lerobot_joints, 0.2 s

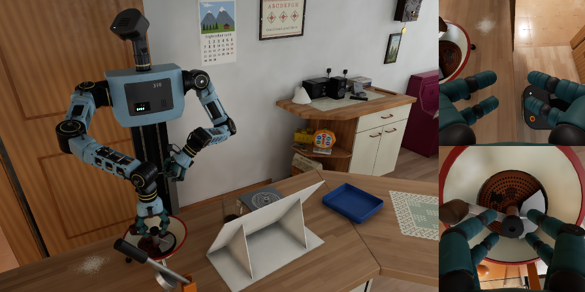R joints 77 22 -96 66 83 -75 -36, 555 -123 1058, 0 0 -100, 14 99 0, 37, tips 19 -26 131, 19 27 131, -19 27 131, -19 -27 131. L joints 6 27 -34 123 -120 75 -133, 338 -19 1111, -1 -74 -67, -100 1 0, 32, tips 19 24 109, 19 -24 109, -19 -24 109, -19 24 109. Torso joints 935. Base. Camera 1368 -198 1765, -83 34 -45, 40 92 -4
{"right_j1.pos": 76.8, "right_j2.pos": 22.1, "right_j3.pos": -95.8, "right_j4.pos": 66.4, "right_j5.pos": 82.5, "right_j6.pos": -75.2, "right_j7.pos": -36.0, "right_grip.pos": 33, "right_thumb_x.pos": 19.0, "right_thumb_y.pos": -26.4, "right_thumb_z.pos": 131.1, "right_index_x.pos": 18.6, "right_index_y.pos": 27.0, "right_index_z.pos": 130.9, "right_middle_x.pos": -18.6, "right_middle_y.pos": 27.0, "right_middle_z.pos": 131.2, "right_ring_x.pos": -18.6, "right_ring_y.pos": -26.7, "right_ring_z.pos": 131.0, "left_j1.pos": 6.4, "left_j2.pos": 26.8, "left_j3.pos": -34.4, "left_j4.pos": 123.3, "left_j5.pos": -119.6, "left_j6.pos": 74.9, "left_j7.pos": -133.5, "left_grip.pos": 29, "left_thumb_x.pos": 18.6, "left_thumb_y.pos": 24.4, "left_thumb_z.pos": 109.2, "left_index_x.pos": 18.6, "left_index_y.pos": -24.2, "left_index_z.pos": 109.2, "left_middle_x.pos": -18.6, "left_middle_y.pos": -24.2, "left_middle_z.pos": 109.2, "left_ring_x.pos": -18.6, "left_ring_y.pos": 24.2, "left_ring_z.pos": 109.2, "t1.pos": 934.8, "forward.pos": 0.0, "left.pos": 0.0, "turn_left.pos": 0.0}

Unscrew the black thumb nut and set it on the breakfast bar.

{"right_j1.pos": 76.7, "right_j2.pos": 22.0, "right_j3.pos": -95.5, "right_j4.pos": 66.2, "right_j5.pos": 82.4, "right_j6.pos": -75.6, "right_j7.pos": -0.7, "right_grip.pos": 34, "right_thumb_x.pos": 19.0, "right_thumb_y.pos": -26.4, "right_thumb_z.pos": 131.1, "right_index_x.pos": 18.6, "right_index_y.pos": 26.8, "right_index_z.pos": 130.9, "right_middle_x.pos": -18.6, "right_middle_y.pos": 26.8, "right_middle_z.pos": 131.2, "right_ring_x.pos": -18.6, "right_ring_y.pos": -26.5, "right_ring_z.pos": 131.0, "left_j1.pos": 6.4, "left_j2.pos": 26.8, "left_j3.pos": -34.4, "left_j4.pos": 123.4, "left_j5.pos": -119.6, "left_j6.pos": 75.0, "left_j7.pos": -133.4, "left_grip.pos": 29, "left_thumb_x.pos": 18.6, "left_thumb_y.pos": 24.5, "left_thumb_z.pos": 109.3, "left_index_x.pos": 18.6, "left_index_y.pos": -24.0, "left_index_z.pos": 109.4, "left_middle_x.pos": -18.6, "left_middle_y.pos": -24.0, "left_middle_z.pos": 109.4, "left_ring_x.pos": -18.6, "left_ring_y.pos": 24.0, "left_ring_z.pos": 109.4, "t1.pos": 934.4, "forward.pos": -0.1, "left.pos": 0.1, "turn_left.pos": 0.0}
